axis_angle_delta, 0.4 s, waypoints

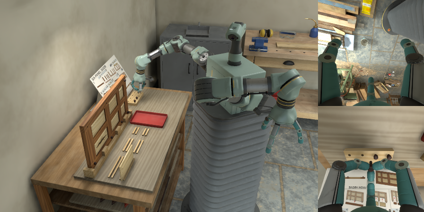R 341 -688 923, 12 -9 -99, 91 42 8, 10, tips 0 -13 132, 11 6 131, -12 6 131. L 132 487 1283, 0 0 -100, 0 -100 0, 142, tips 0 82 147, 71 -41 147, -71 -41 147. Base. Camera 846 1193 2012, -28 -80 -53, -94 35 -3

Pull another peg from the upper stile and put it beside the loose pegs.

right position: -0.9 -3.0 -3.0; rotation: 0.59 0.81 0.00 8.7; gripper: 0.0; thumb: 0.0 0.6 -0.4; index: -0.7 -0.4 -0.5; middle: 0.7 -0.4 -0.5
left position: 0.0 0.0 0.0; rotation: -0.57 -0.81 0.13 0.1
base: 0.0 0.0 0.0
